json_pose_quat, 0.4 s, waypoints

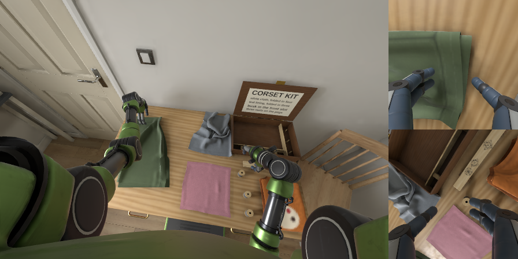R 400 -222 972, 26 0 -97, -74 -64 -20, 60, tips 0 -39 145, 12 38 147, -12 38 147. L 662 432 831, -12 -1 -99, 99 6 -12, 69, tips 0 44 145, 12 -43 147, -12 -43 147. Base. Head 8 58. Camera 101 11 1669, 52 7 -85, 14 -99 0
{"right": {"position": [0.400, -0.222, 0.972], "rotation": [0.056, -0.899, 0.418, -0.117], "gripper": 0.060, "thumb": [0.000, -0.039, 0.145], "index": [0.012, 0.038, 0.147], "middle": [-0.012, 0.038, 0.147]}, "left": {"position": [0.662, 0.432, 0.831], "rotation": [0.039, -0.683, -0.728, 0.045], "gripper": 0.069, "thumb": [0.000, 0.044, 0.145], "index": [0.012, -0.043, 0.147], "middle": [-0.012, -0.043, 0.147]}, "base": [0.000, 0.000, 0.000], "head": [0.141, 1.011]}

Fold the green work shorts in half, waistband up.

{"right": {"thumb": [0.000, -0.040, 0.145]}, "left": {"position": [0.660, 0.432, 0.817]}, "head": [0.138, 1.011]}
